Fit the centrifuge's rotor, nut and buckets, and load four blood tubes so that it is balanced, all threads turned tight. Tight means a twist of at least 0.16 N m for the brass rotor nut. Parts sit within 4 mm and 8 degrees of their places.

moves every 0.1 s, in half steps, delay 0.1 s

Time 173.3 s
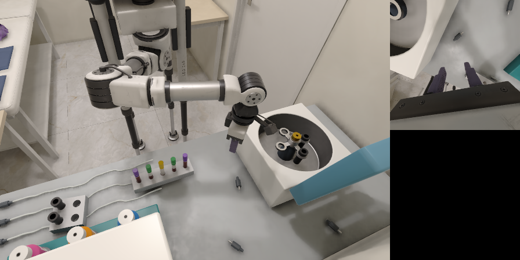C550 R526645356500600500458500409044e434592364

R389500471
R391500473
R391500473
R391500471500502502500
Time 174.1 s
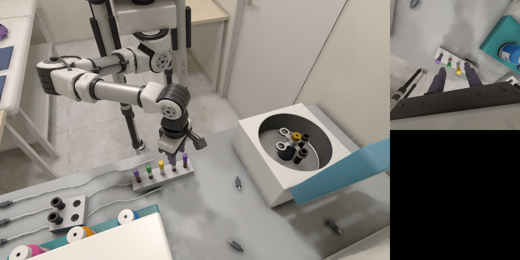C550 R483645345500600500456500410044e400596381

R389500471
R391500473500502502500
R391500473
R391500471e465500551
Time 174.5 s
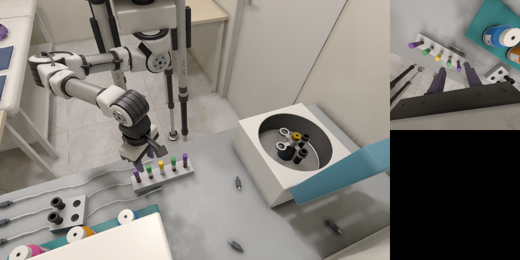C550 R459645339500600500456500410044e388600393

R391500471e471482553
R391500473500502500500
R391500473
R391502471
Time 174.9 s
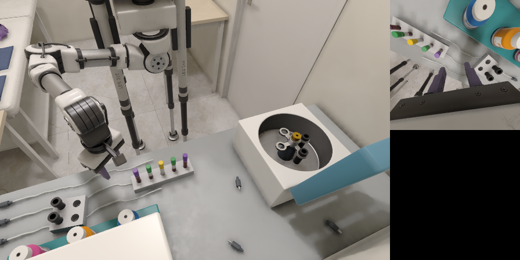C550 R436645333500600500455500411044e381598403

R391502471
R391508473
R393516473
R397532473500502502500
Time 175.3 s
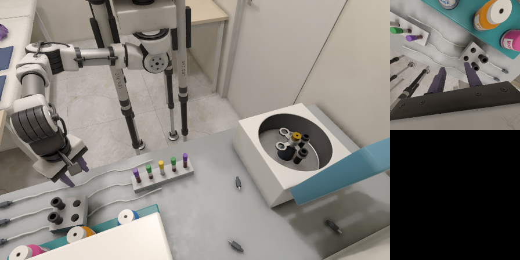C550 R412645326500600500455500411044e378601409

R405548474
R423568480
R446580485
R470572493
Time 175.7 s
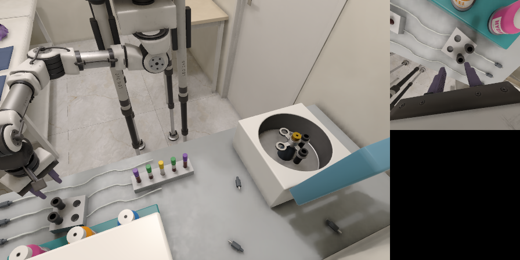C550 R391658321500600501454501411044e376609409

R488554496
R500528498
R502510500
hold
